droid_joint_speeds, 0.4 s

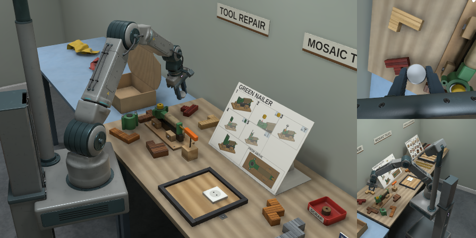R joints -47 38 -6 85 -1 40 98, 535 430 161, 25 14 -96, -77 -57 -29, 34. Torso joints 561. Base. Camera -5 -1241 980, 26 84 -48, 95 -30 0

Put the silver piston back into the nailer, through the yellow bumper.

[-0.53, -0.09, -0.30, 0.13, -0.55, 0.17, 0.18, 0.78, 0.000, 0.000, 0.000, 0.000]
